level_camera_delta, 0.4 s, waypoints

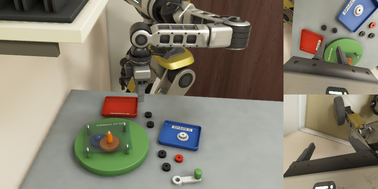R -88 1073 1535, 0 100 0, 45 0 -89, 110. L -3 561 795, 0 100 0, 13 0 -99, 38. Base. Camera 1532, 0 58 82, 100 0 0

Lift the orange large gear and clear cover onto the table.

R500500500 L412500365500479500500 B500500500
